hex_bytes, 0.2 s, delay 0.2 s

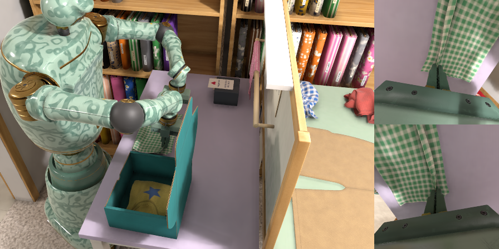R -85 915 917, -12 99 -1, 98 12 -15, 2. L -55 913 1109, -11 99 -1, -98 -11 14, 3. Base. Camera 944, 0 66 75, 100 0 0

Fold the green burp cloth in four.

800800800800800800F748027F580B800800800F56800800800
